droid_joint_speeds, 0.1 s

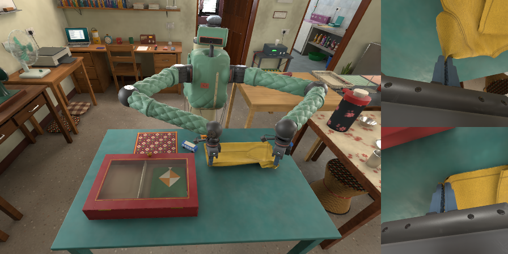R joints 99 34 -100 102 -92 80 -22, 806 -74 47, 15 1 -99, -99 0 -15, 4. L joints 101 44 -98 94 89 -88 -78, 865 251 106, 12 7 -99, -79 61 -5, 3. Torso joints 479. Base. Camera 1438 -239 813, -77 6 -63, 5 100 3

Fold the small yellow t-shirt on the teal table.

[0.14, 0.03, -0.12, 0.15, -0.07, -0.09, 0.12, 0.98, 0.10, 0.14, 0.02, 0.34, -0.09, -0.05, 0.64, 0.98, -0.011, 0.000, 0.000, 0.00]
